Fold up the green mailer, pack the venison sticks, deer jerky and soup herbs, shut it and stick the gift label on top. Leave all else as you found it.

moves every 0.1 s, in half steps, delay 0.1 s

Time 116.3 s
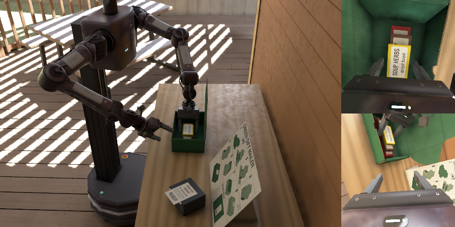C534 R490752572575562523566429476085e378662556 L518780615498598478400500509076e510680697

hold
hold
hold
hold
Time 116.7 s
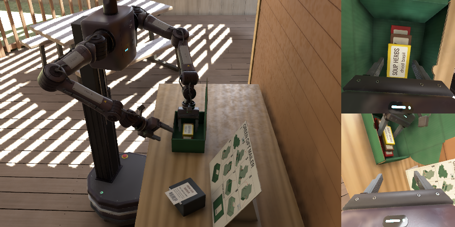C534 R490752572575562523566429476085e377662556 L518780615498597478400500509076e510680698

hold
hold
L499498504
hold
hold
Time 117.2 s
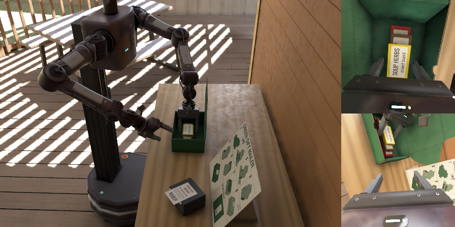C534 R490752572575562523566429476085e377662556 L518780615498598478400500509076e510680698

hold
L497454503
L494410508500500500497
L495402522498500499500
